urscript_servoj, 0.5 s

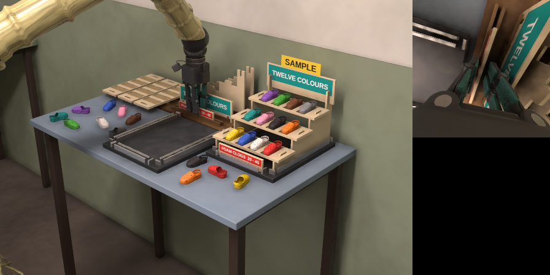R joints 120 19 27 84 -44 -51 -66, 861 -199 47, 0 0 -100, 99 11 0, 22. Torso joints 615. Base. Camera -283 -1617 793, 58 69 -43, 76 -65 -2
servoj([2.0983, 0.3302, 0.4742, 1.4594, -0.7714, -0.8829, -1.1443])
rq_move(204)
set_torso([0.615])
set_base([0.000, 0.000, 0.0000])

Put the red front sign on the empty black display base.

servoj([2.0968, 0.3291, 0.4718, 1.4586, -0.7696, -0.8793, -1.1372])
rq_move(254)
set_base([0.000, 0.000, 0.0001])
